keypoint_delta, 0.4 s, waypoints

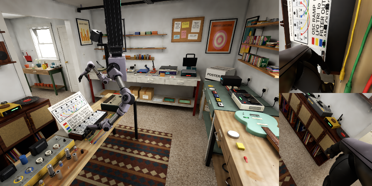R -727 506 1670, 0 100 0, -99 0 -11, 96, tips 15 -12 123, 26 105 124, 5 106 125, -16 106 122, -40 102 103. L -509 814 976, -56 61 -56, 82 31 -48, 9, tips 15 -29 124, 22 -63 126, 5 -43 74, -11 -40 66, -27 -38 60. Base. Camera 1678, -1 38 92, 100 3 0

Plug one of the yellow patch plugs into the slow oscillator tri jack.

R500500500 L493536507510501494501498495t499500500i500500500m500500499r500500501l500500500 B500500500
